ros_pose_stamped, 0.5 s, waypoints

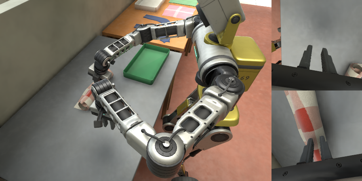R 573 -46 880, 29 -9 -95, -91 29 -31, 16. L 444 241 941, 1 0 -100, 95 -30 0, 23. Base. Camera 290 644 1582, 7 -69 -72, -100 -10 -1
right_pose: {position: {x: 0.5733, y: -0.0462, z: 0.8797}, orientation: {x: -0.583, y: 0.798, z: -0.124, w: 0.093}}
right_gripper: {position: 0.0161}
left_pose: {position: {x: 0.4441, y: 0.2411, z: 0.9409}, orientation: {x: 0.807, y: 0.591, z: 0.003, w: 0.000}}
left_gripper: {position: 0.0234}
base: {forward: 0.0000, left: 0.0000, turn_left: 0.000}

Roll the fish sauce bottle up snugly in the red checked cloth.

right_pose: {position: {x: 0.5705, y: -0.0452, z: 0.8706}, orientation: {x: -0.583, y: 0.798, z: -0.124, w: 0.093}}
left_pose: {position: {x: 0.4441, y: 0.2412, z: 0.9407}, orientation: {x: 0.807, y: 0.591, z: 0.003, w: 0.000}}
base: {forward: -0.0001, left: 0.0000, turn_left: 0.000}
